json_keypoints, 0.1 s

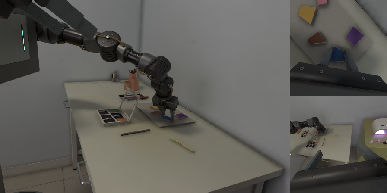R 502 -362 417, 57 60 -56, 73 -69 -1, 110. L 714 247 32, 21 44 -88, 90 -43 0, 42. Camera 652 -715 420, -5 95 -30, 100 7 6
{"right": {"points": [433.9, -434.8, 484.1, 454.8, -317.7, 417.2, 549.1, -407.1, 416.2]}, "left": {"points": [689.1, 194.2, 137.4, 741.5, 233.5, 32.3, 685.9, 260.0, 32.4]}}

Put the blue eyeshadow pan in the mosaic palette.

{"right": {"points": [433.7, -434.6, 484.1, 454.8, -317.5, 417.2, 548.9, -407.2, 416.2]}, "left": {"points": [689.0, 194.0, 144.2, 739.2, 234.5, 39.1, 688.5, 258.6, 39.3]}}
